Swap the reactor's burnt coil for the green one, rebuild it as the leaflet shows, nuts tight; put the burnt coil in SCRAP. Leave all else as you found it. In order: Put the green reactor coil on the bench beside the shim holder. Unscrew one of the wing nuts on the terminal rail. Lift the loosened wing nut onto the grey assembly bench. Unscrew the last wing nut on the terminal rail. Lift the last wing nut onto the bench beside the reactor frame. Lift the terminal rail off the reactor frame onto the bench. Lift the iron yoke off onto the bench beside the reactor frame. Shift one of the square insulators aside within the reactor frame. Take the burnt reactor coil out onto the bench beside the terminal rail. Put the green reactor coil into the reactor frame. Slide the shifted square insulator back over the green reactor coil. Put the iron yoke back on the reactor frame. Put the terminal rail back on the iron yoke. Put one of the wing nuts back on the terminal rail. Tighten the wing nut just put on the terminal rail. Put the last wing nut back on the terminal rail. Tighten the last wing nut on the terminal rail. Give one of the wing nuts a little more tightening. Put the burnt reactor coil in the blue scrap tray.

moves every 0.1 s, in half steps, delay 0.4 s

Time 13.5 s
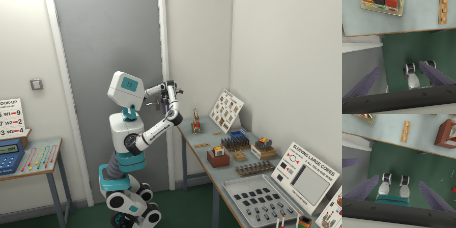C523 R494700703500600500530500405128e499665636 L483720766500600500531500405128e430686806

hold
R500496500 L500496500
R500486500e500486500 L500486500e500486500
R500474500e500472500 L500474500e500472500
R500462500e500462500 L499462498e500462500
R500452500e499456503 L500452500e502456499
R500446500e497452503 L500446500e503452497
R500452500e498456501 L500452500e502456499
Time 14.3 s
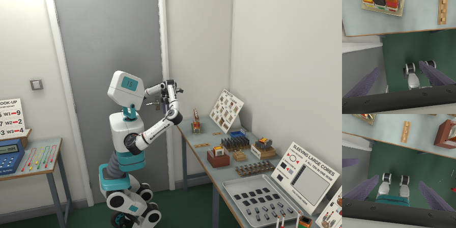C523 R494698703500600500530500405128e499664636 L483718766500600500531500405128e430685806

R500460500e500458500 L500458500e500458500
R500462500e500460500 L500462500e500458500
R500460500e500460500 L500460500e500460500
R500458500e500460500 L500460500e500460500
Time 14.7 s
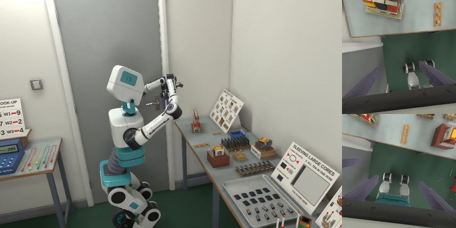C523 R494687703500600500530500405128e499654636 L483707766500600500531500405128e430675806

R500460500e500460500 L500460500e500460500
R500462500e500460500 L500462500e500462500
R500462500e500460500 L500460500e500460500
R500462500e502460499 L500462500e498460501
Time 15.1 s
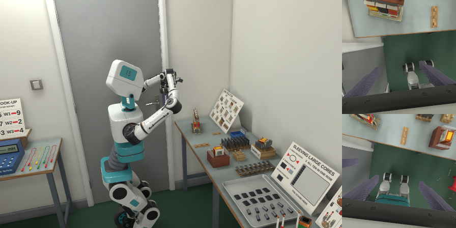C523 R494678703500600500530500405128e498645636 L483698766500600500531500405128e430666806

R500460500e502460499 L500460500e500460500
R500462500e502460499 L500464500e498460501
R500472500e505464496 L500472500e497464503
R500486500 L500486500
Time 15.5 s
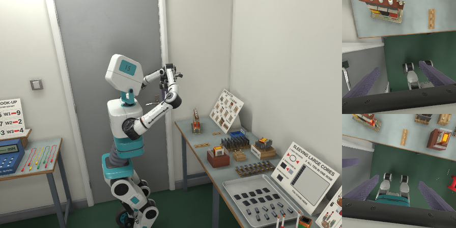C523 R494669703500600500530500405128e498637636 L483689766500600500531500405128e430658806

hold
hold
R500498500
hold
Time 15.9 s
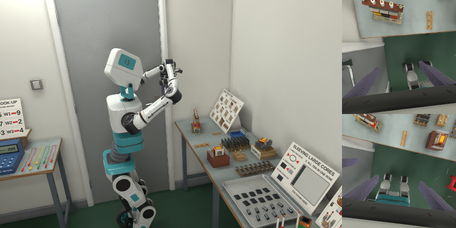C523 R494662703500600500530500405128e499628636 L483682766500600500531500405128e430649806

L500498500
R508496488500508496500e494486479
R521492466502520488500e484468448
R528488450504528483500e475458430
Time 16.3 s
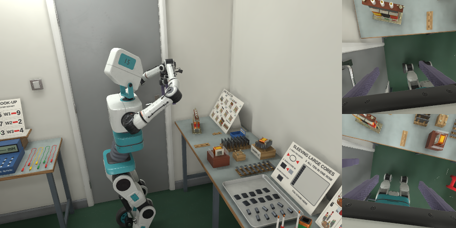C523 R494662703500600500530500405128e499628636 L483682766500600500531500405128e430649806

R531488447503530481500e468456431
R531488449502530482500e463458439
R532488451502530482500e463462446
R531488449500530483500e469472454
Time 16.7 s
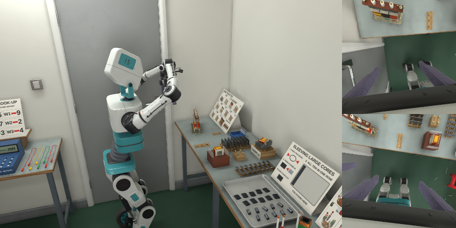C523 R497661699506600501521500402128e498624631 L483682766500600500531500405128e430648806

R529488448499530481500e476482462
R530488450497530482500e479490469
R531488449495528483500e477486475
R531488449494528481500e469478476
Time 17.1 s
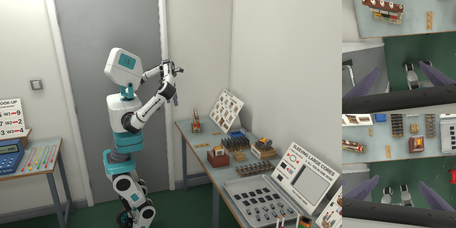C523 R504659687520598500498500400128e490615617 L483682766500600500531500405128e430648806

R531488447494530481500e468478480
R529488448493530483500e475486486
R531488449492530484500
R531488449492530484500
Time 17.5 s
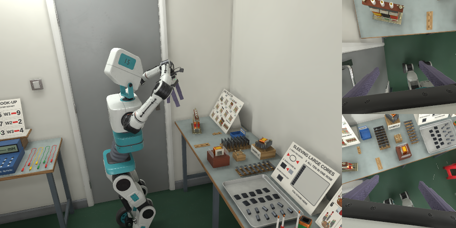C523 R511657676532594492476500403128e485612610 L483682766500600500531500405128e430649806

R529488448491530482500
R528488446489530483500
R529488448488528485500
R530488450486528486500
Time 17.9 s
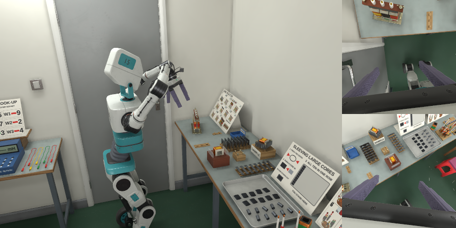C523 R518654665541589479454500411128e480609606 L483682766500600500531500405128e430649806

R530488450486530486500e487488511
R521490461491522488500e485486510
R508496482496510495500e491492504
hold
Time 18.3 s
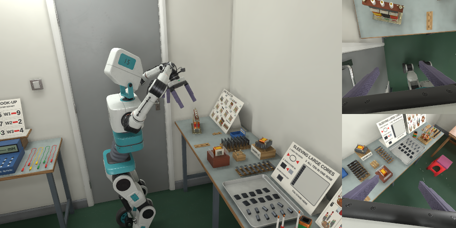C523 R524652653544582463436500423128e479608605 L483682766500600500531500405128e430648806

R501500502
hold
hold
B500500497
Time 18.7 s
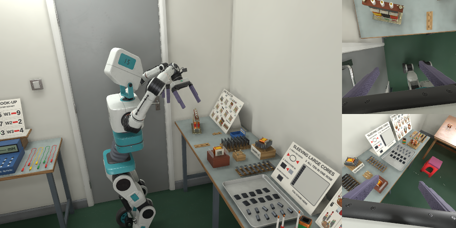C523 R527650647543577453426500432128e477606607 L483682766500600500531500405128e430648806

B500500490
B500500481
R501500497 B500500471
B500500461
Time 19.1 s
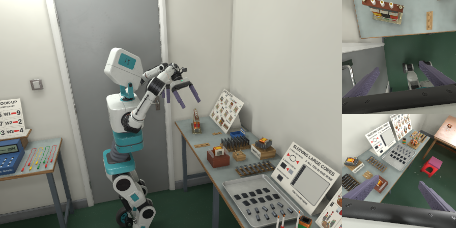C523 R528650647543577453426500432128e476606607 L483682766500600500531500405128e430648806

L501500497 B500500452
R499500498 B500500444
B500500438
R499500498 B500500432
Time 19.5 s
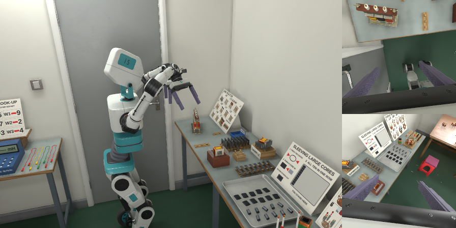C523 R525650639540577450422500437128e473606604 L489682760500600500524500403128e436648805

B500500427
B500500423
L501500497 B500500421
B500500420
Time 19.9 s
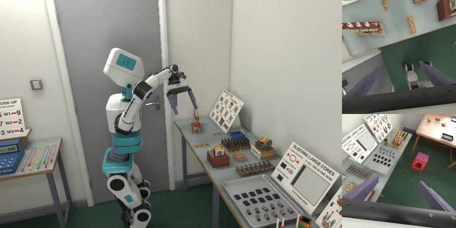C523 R517650618531577444412500452128e460606593 L502682744500600500507500400128e457648798

B500500420
R498500501 B500500421
B500500424
B500500428
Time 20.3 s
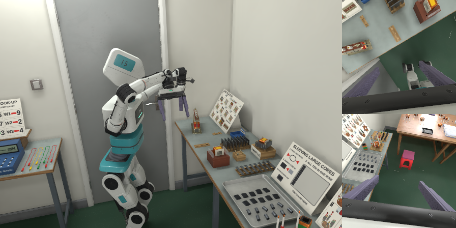C523 R500650593517577438403500474128e439606583 L515682719500600500483500401128e484648782

B500500433
L501500502 B500500439
B500500446
B500500453
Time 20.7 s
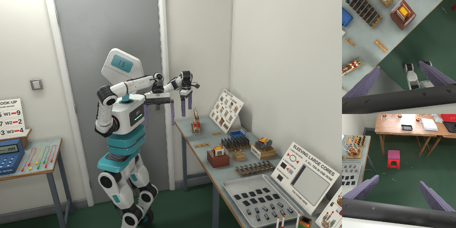C523 R477650573502577436400500497128e415606577 L522682692500600500461500408128e506648760

B500500462
R503500501 L501500502 B500500471
B500500481
B500500491
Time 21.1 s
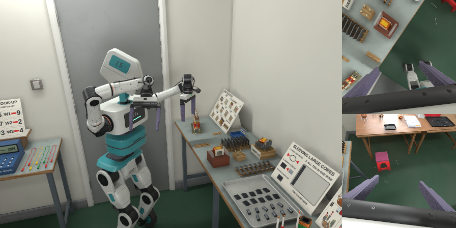C523 R457650562490577437401500515128e396606577 L523682671500600500445500417128e520648740

L499500503 B503500496
B508500495
L502500499 B516500490
R503502497 B525500484
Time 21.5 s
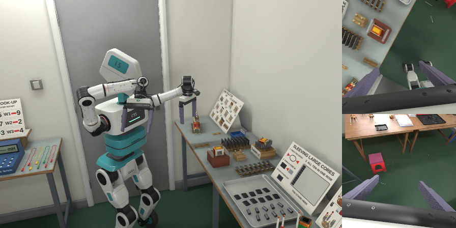C523 R448650558485577438403500523128e387606578 L522682662500600500438500421128e525648729

B533499478
B539499474
B545499470
L499500498 B551499467
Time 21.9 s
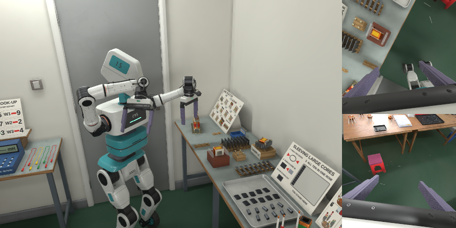C523 R449650555484577438403500525128e388606577 L525682657500600500437500423128e529648725

R499500498 B557498463
B561497460
B565497457
L499500498 B567497456
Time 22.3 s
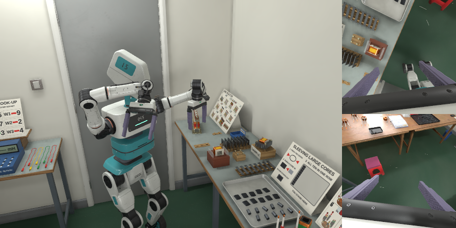C523 R453650540479577439406500533128e393606568 L537682635500600500430500428128e545648705

B569497455
B570497454
B571497453
B571497453
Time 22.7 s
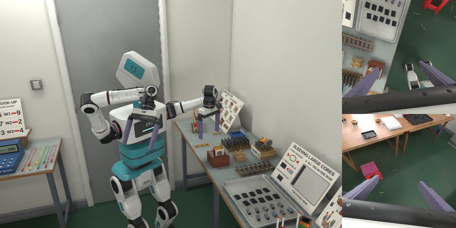C523 R455650516471577442410500544128e399606552 L551682600500600500422500437128e567648670

B569497455
B566497457
B563498459
B559498461
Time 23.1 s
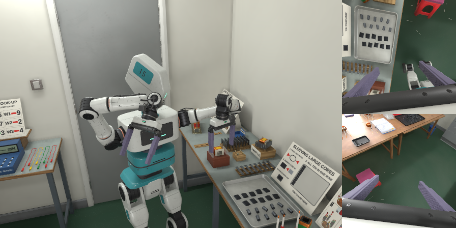C523 R455650490464577447418500557128e405606533 L561682560500600500414500449128e587648626

B554498464
B548498468
B542499472
B536500476
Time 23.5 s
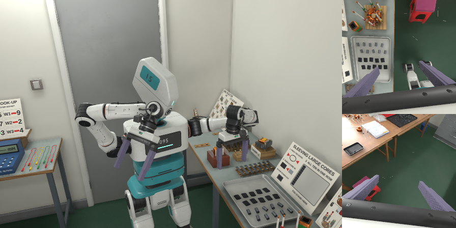C523 R452650466457577452426500567128e407606515 L566682521500600500408500461128e600648583

B529500481
B521500486
R501500502 L500498504 B513500491
B506500496
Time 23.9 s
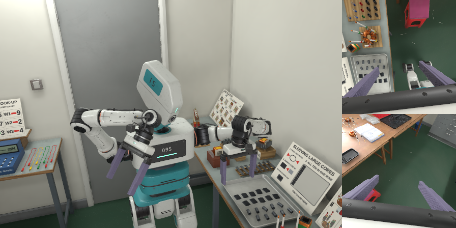C523 R447650449453577457432500574128e407606501 L566682493500600500405500469128e606648550

hold
R501498502
L500500500
hold
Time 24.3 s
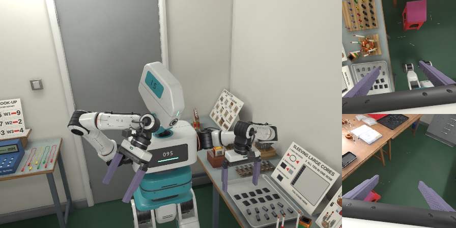C523 R445650442451577459435500576128e407606495 L565682482500600500404500473128e608648535

hold
hold
L531508507500510500494e512498525
L563518512500520500486e523498553
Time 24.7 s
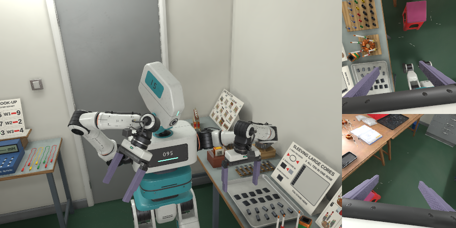C523 R445650442451577458435500576128e407606495 L565682483500600500404500473128e608648534

L586524517500528500500e527500569
L596526520500532500478e527506573
L601528522500534500500e524516566
L603530522500534500470e520526557
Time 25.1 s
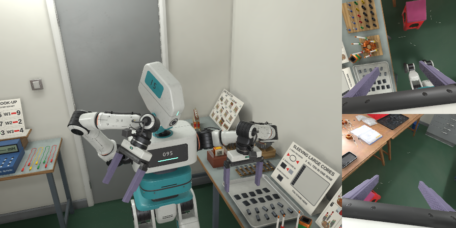C523 R445650442451577458435500576128e407606495 L570683483500600500402500478128e609648536

L602528520499534498500
L602528520499534498474
L602528520499534498500
L602528520499536498492
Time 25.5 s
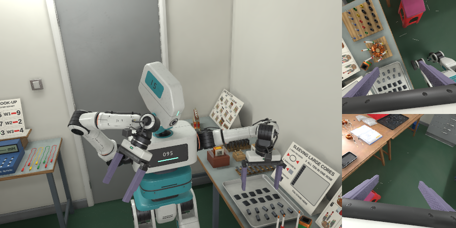C523 R445650442451577458435500576128e407606495 L591689488499600500400499502127e615650551

L602528520499536498500
L601530520501534497493
L601534520501532497500
L595542518499532498494
